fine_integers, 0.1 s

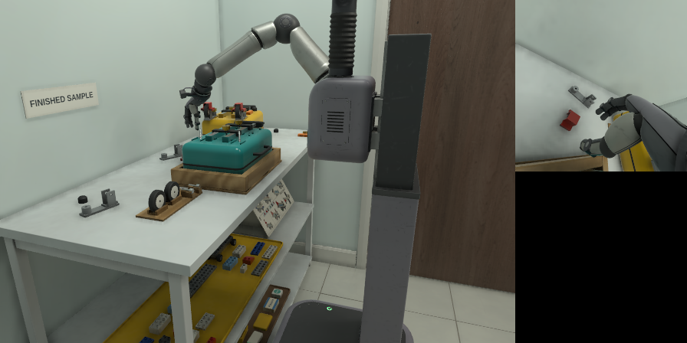R 572 -134 900, -1 0 -100, 81 -58 -1, 46, tips 13 10 105, 20 68 105, 5 68 105, -9 34 55. Base. Camera -92 1019 1153, 33 -89 -31, -94 -34 -1
57235,-13393,89956,-27895,-14291,116,4551,1284,1014,10470,2032,6814,10515,517,6836,10508,-863,3383,5496,0,0,0

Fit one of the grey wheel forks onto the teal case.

63128,-17242,86877,-27351,-15481,-14,4576,1298,1040,10469,2030,6832,10516,513,6841,10504,-862,3411,5472,-21,-15,-1
